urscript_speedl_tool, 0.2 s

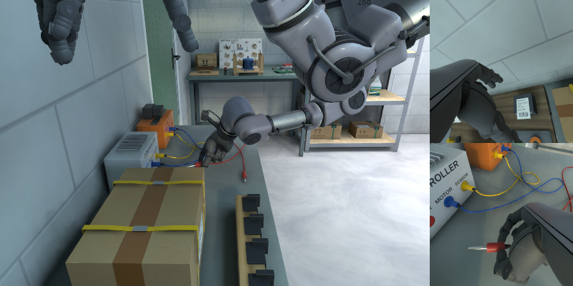R -53 434 820, -46 84 -29, -9 28 95, 2, tips 14 34 108, 22 56 109, 5 45 62, -12 43 55, -28 40 50. L -82 24 301, 0 100 0, 93 0 38, 96, tips 15 12 123, 26 -105 124, 5 -106 125, -16 -106 122, -40 -102 103. Base. Camera 498, -1 40 92, 100 2 0

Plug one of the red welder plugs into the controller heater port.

speedl(in_tool([0.105, -0.012, 0.078, -0.29, 0.10, 0.63]), a=5) # right
rq_move(255) # right
set_thumb([0.000, 0.000, 0.000]) # right
set_index([0.000, 0.000, 0.000]) # right
set_middle([0.000, 0.000, 0.000]) # right
set_ring([0.000, 0.000, 0.000]) # right
set_little([0.000, 0.000, 0.000]) # right
speedl(in_tool([0.000, 0.000, 0.000, 0.00, 0.00, 0.00]), a=5) # left
rq_move(0) # left
set_thumb([0.000, 0.000, 0.000]) # left
set_index([0.000, 0.000, 0.000]) # left
set_middle([0.000, 0.000, 0.000]) # left
set_ring([0.000, 0.000, 0.000]) # left
set_little([0.000, 0.000, 0.000]) # left
set_base([0.000, 0.000, 0.00])
